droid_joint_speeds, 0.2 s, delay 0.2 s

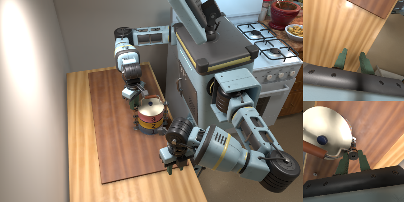R joints 95 16 -87 110 87 -93 -38, 347 -8 190, 0 0 -100, 75 67 0, 26. L joints 95 93 -73 131 99 -100 -42, 274 422 261, -1 0 -100, -99 -17 1, 35. Torso joints 511. Base. Camera 481 908 1097, -17 -70 -69, -97 23 0

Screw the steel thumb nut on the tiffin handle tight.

[-0.03, 0.01, 0.03, 0.02, -0.01, -0.02, 2.12, 0.84, 0.00, 0.00, 0.00, 0.01, 0.00, 0.00, 0.01, 0.68, 0.000, 0.000, 0.000, 0.00]
